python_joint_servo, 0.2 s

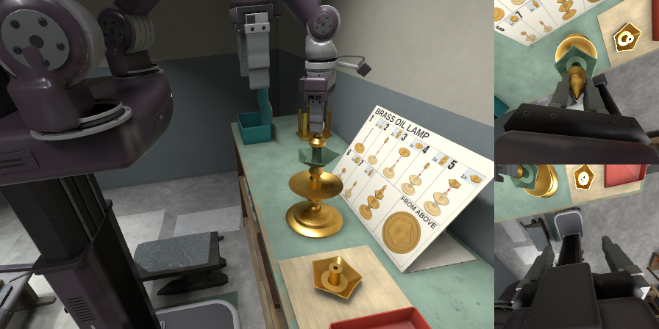R joints -9 -6 14 126 0 46 9, 318 -149 471, 0 0 -100, 0 -100 0, 94. L joints -23 45 16 78 0 41 167, 496 2 303, 0 -1 -100, -59 -81 0, 29. Torso joints 925. Base. Camera 249 -589 553, 9 87 -49, 99 -15 -8
right.servo_j([-0.160, -0.100, 0.246, 2.194, 0.000, 0.803, 0.160])
right.gripper.move(0.094)
left.servo_j([-0.401, 0.777, 0.285, 1.360, 0.006, 0.712, 2.908])
left.gripper.move(0.029)
torso.move(0.925)
base.move(0.000, 0.000, 0.000)

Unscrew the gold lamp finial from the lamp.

right.servo_j([-0.161, -0.100, 0.246, 2.193, 0.000, 0.803, 0.161])
left.servo_j([-0.401, 0.774, 0.291, 1.362, -0.001, 0.704, 2.614])
left.gripper.move(0.039)
